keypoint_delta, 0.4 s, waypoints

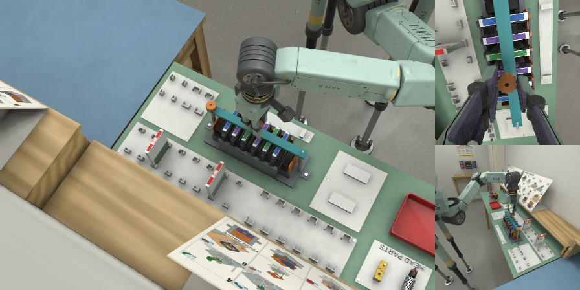R 7 970 462, 0 100 0, 63 0 78, 23. Base. Camera 1146, -8 92 39, 100 9 0

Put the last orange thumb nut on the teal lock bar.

R581501454523501513482501485 B500500500
